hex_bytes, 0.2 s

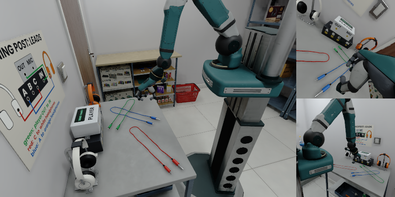R -25 456 735, 8 100 -5, -99 9 6, 22, tips 17 21 106, 17 72 107, 6 44 74. Base. Camera 594, -2 51 86, 100 4 0

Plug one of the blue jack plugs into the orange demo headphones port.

85681395073B66C597C37800800800800800800800800800800800800
